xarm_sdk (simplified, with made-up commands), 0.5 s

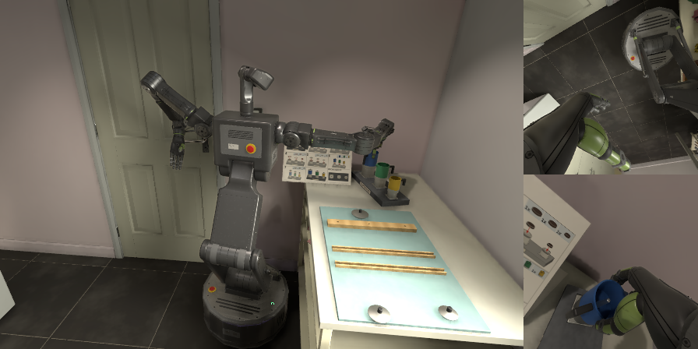R 436 -621 165, 1 0 -100, 98 19 1, 69, tips 15 7 125, 25 91 126, 7 91 125, -10 41 59, -21 40 54. L 25 379 161, -88 -37 -30, -21 -25 94, 96, tips 15 12 123, 21 -106 124, 4 -106 125, -13 -107 122, -28 -104 102. Base. Camera -1320 -438 785, 88 23 -42, 27 -96 2
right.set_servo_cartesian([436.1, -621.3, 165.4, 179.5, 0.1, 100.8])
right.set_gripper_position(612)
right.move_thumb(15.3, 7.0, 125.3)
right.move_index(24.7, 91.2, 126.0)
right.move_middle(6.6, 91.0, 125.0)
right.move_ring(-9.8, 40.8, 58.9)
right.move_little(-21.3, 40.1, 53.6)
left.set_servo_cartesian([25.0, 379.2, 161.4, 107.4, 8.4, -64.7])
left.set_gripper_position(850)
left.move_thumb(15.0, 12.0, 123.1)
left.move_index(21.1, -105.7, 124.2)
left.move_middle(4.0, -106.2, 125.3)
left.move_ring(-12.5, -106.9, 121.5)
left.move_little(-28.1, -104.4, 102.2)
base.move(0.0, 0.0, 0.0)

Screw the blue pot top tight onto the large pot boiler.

right.set_servo_cartesian([434.8, -617.1, 163.0, 180.3, -0.6, 58.6])
right.set_gripper_position(485)
right.move_thumb(17.3, 30.7, 123.1)
right.move_index(22.6, 77.4, 125.6)
right.move_middle(5.7, 76.9, 124.0)
right.move_ring(-10.7, 42.7, 55.9)
right.move_little(-21.6, 42.0, 50.8)
left.set_servo_cartesian([24.3, 379.0, 161.7, 107.4, 8.4, -64.7])
base.move(-0.2, 0.1, 0.0)
